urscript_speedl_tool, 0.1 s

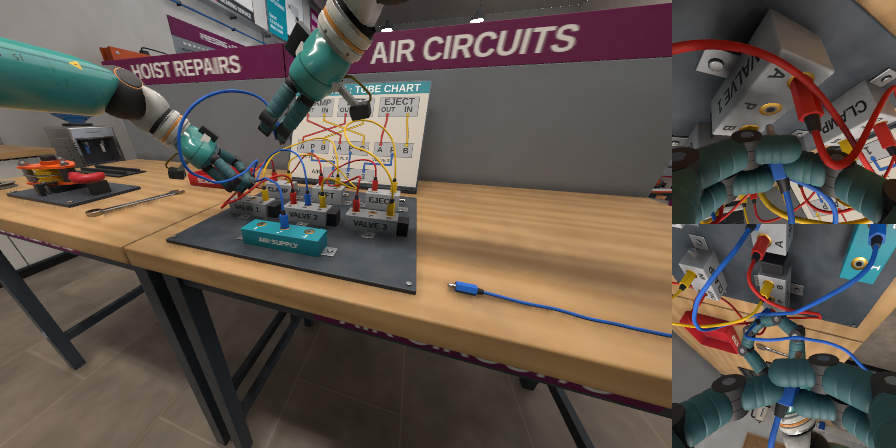R -91 23 381, -63 67 40, -26 31 -92, 0, tips 0 -9 130, 12 0 128, -12 13 131. L -186 133 482, 61 70 36, -27 -24 93, 0, tips 0 8 130, 12 1 128, -12 -13 132. Base. Head 0 26. Camera 1057, 0 43 90, 100 0 0

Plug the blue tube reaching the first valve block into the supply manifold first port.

speedl(in_tool([0.000, 0.000, 0.000, 0.00, 0.00, 0.00]), a=5) # right
rq_move(254) # right
set_thumb([0.000, 0.000, 0.000]) # right
set_index([0.000, 0.000, 0.000]) # right
set_middle([0.000, 0.000, 0.000]) # right
speedl(in_tool([0.002, 0.000, 0.005, 0.00, 0.00, 0.00]), a=5) # left
rq_move(255) # left
set_thumb([0.000, 0.010, 0.010]) # left
set_index([0.000, -0.010, 0.006]) # left
set_middle([0.000, -0.010, 0.010]) # left
set_base([0.000, 0.000, 0.00])
set_head([0.00, 0.00])
